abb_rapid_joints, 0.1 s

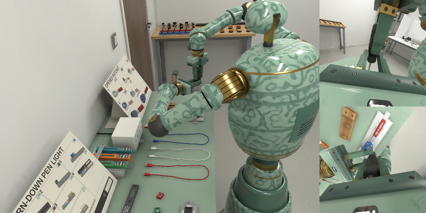R joints 129 0 -116 89 -78 82 51, 427 42 223, -1 0 -100, 1 -100 0, 29. L joints 48 48 -57 108 155 -48 111, 428 48 195, -1 -100 -5, -100 1 1, 28. Torso joints 345. Base. Camera -564 984 875, 71 -48 -52, -60 -80 -8
T_ROB_R: MoveAbsJ [128.8,0.2,-115.9,89.1,-77.8,81.8,50.7], vmax, fine, tool0;
T_ROB_R: g_MoveTo 28.9;
T_ROB_L: MoveAbsJ [48.4,48.3,-57.2,107.6,155.0,-48.4,110.7], vmax, fine, tool0;
T_ROB_L: g_MoveTo 27.8;
Set_torso [344.6];
Set_base [0.0,0.0,0.0];

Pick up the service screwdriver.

T_ROB_R: MoveAbsJ [128.8,0.1,-115.9,89.1,-77.8,81.9,50.7], vmax, fine, tool0;
T_ROB_R: g_MoveTo 0.3;
T_ROB_L: g_MoveTo 0.0;
Set_base [0.1,0.0,0.0];
